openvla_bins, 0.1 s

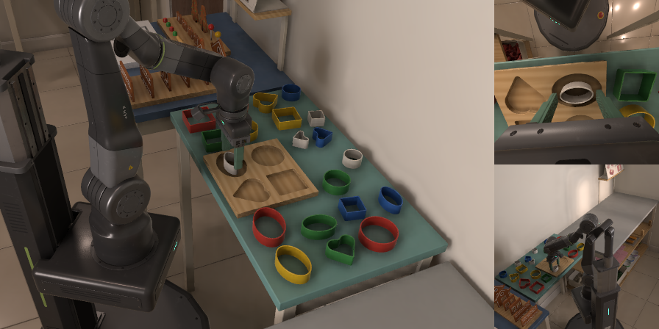R -38 -24 1332, -3 77 64, -40 -59 70, 70. Base. Camera 877, 4 -77 -64

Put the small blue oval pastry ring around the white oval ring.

140 125 121 128 127 129 189 128 128 128
